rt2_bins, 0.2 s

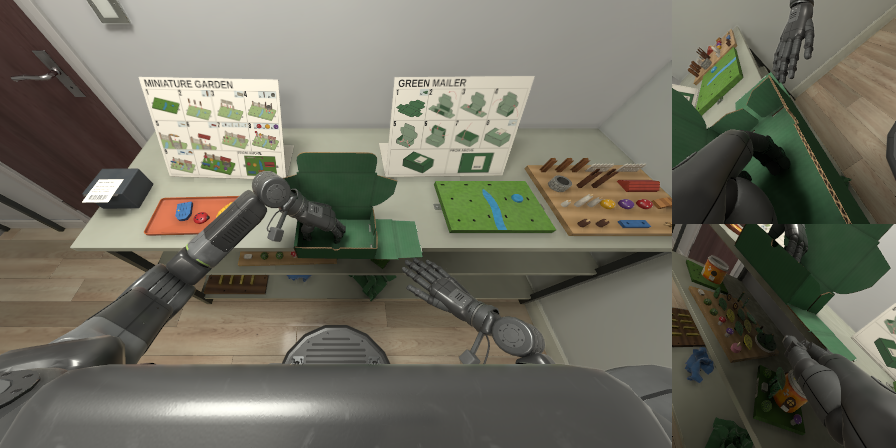R 248 -252 739, 24 17 -96, 78 55 29, 30, tips 56 104 74, 27 144 97, 4 153 102, -18 145 98, -40 123 85. L 397 37 817, 2 0 -100, 1 100 0, 62, tips 15 -8 124, 24 -84 125, 6 -86 125, -10 -41 66, -21 -39 60. Base. Head 0 55. Camera 74 -1 1382, 55 0 -84, 0 -100 0

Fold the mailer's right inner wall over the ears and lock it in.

0 139 132 134 130 123 118 176 128 128 128 128 128 128 128 128 128 128 128 128 128 128 128 128 128 128 128 128 128 81 128 128 128 128 128 128 128 128 128 128 128 128 128 128 128 128 128 128 128 128
